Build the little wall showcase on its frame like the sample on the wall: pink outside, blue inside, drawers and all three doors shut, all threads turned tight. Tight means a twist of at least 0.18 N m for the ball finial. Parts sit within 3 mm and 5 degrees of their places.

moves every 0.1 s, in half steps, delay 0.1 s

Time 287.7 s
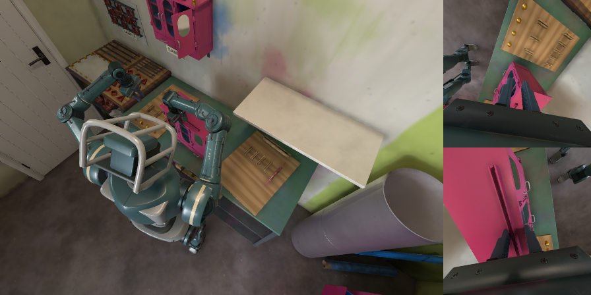C560 R453732430515597518436523427031e500661372 L395715454518597516541478589020e330692405

hold
hold
R500498500
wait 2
R500502500500500500515
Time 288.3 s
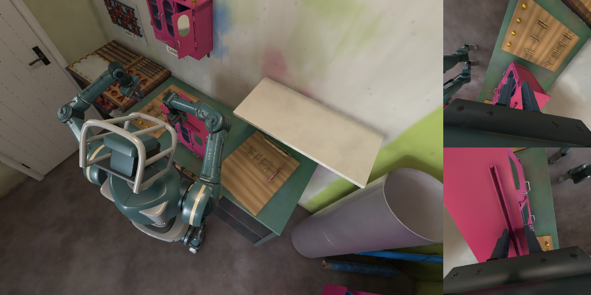C560 R453733430515597518436523427031e500661372 L395715454518597516541478589020e330692405

hold
hold
hold
hold
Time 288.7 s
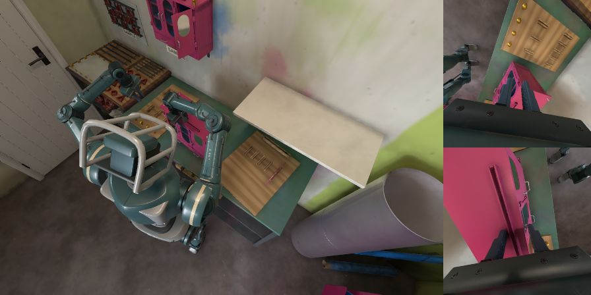C560 R453734430514597518436523427046e500662372 L395715454518597516541478589020e330692405

hold
R497488499
R496466495e496480491
R497440484498498501500e504466480
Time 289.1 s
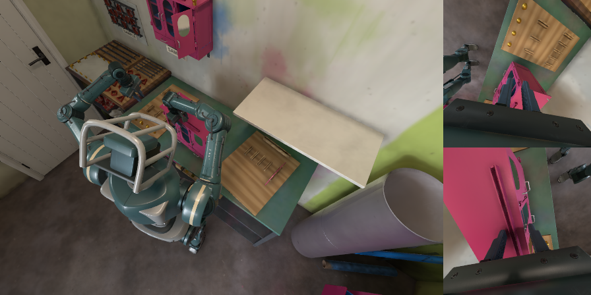C560 R453730430514597518436523427046e499660371 L395715454518597516541478589020e330692405

R505422467497494503500e524458470
R525434449494484507482
R551466433492476510500
R567494426490470511500
